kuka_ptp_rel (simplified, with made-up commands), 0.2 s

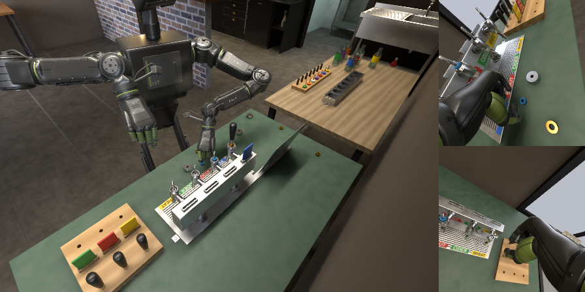R joints 122 54 -103 115 -99 74 -119, 480 -198 1138, 0 1 -100, 100 6 0, 8, tips 15 30 125, 15 64 125, 6 43 74, -9 40 66, -22 39 59. L joints 71 38 -102 124 30 -59 64, 377 33 850, 0 0 -100, -78 63 0, 18, tips 17 -24 106, 17 -69 108, 7 -44 74, -10 -40 66, -21 -39 59. Torso joints 441. Base. Camera 1001 -297 1590, -60 40 -69, 53 85 3

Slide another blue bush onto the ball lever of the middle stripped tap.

R: GRIP(8.9)
L: PTP_REL {A1 -1.13, A2 -0.11, A3 -0.26, A4 -0.79, A5 -1.26, A6 0.58, A7 0.05}
L: GRIP(17.8)
